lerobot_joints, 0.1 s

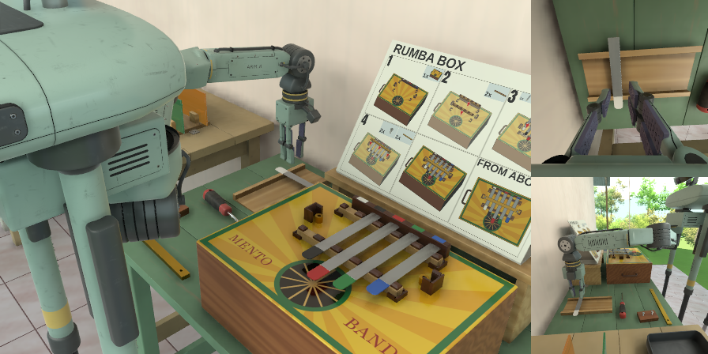R joints -60 103 102 72 -106 -83 -96, 792 258 96, 0 0 -100, -100 6 0, 29. Torso joints 604. Base. Camera -74 -634 737, 57 66 -50, 76 -65 0
{"j1.pos": -59.7, "j2.pos": 102.7, "j3.pos": 101.6, "j4.pos": 71.8, "j5.pos": -106.0, "j6.pos": -83.4, "j7.pos": -96.2, "grip.pos": 24, "t1.pos": 604.1, "forward.pos": 0.0, "left.pos": 0.0, "turn_left.pos": 0.0}

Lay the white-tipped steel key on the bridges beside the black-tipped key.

{"j1.pos": -58.6, "j2.pos": 101.3, "j3.pos": 104.0, "j4.pos": 69.7, "j5.pos": -105.8, "j6.pos": -81.3, "j7.pos": -98.3, "grip.pos": 24, "t1.pos": 605.1, "forward.pos": -0.2, "left.pos": 0.0, "turn_left.pos": 0.0}
